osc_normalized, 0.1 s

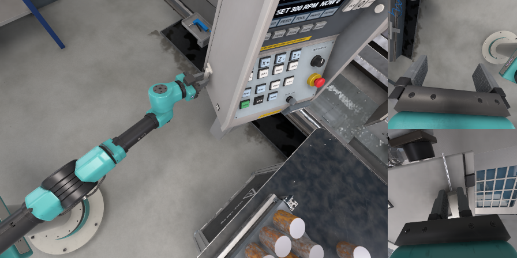R 1054 -169 1009, 98 -13 -17, 13 99 0, 21. L 466 169 1227, 36 -28 -89, -93 -19 -32, 94. Camera 706 -425 1640, 28 18 -94, 75 -66 9

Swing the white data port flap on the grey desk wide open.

[-0.021, 0.008, 0.004, -0.005, -0.001, -0.020, 0.64, 0.000, 0.000, 0.000, 0.000, 0.000, 0.000, -1.00]
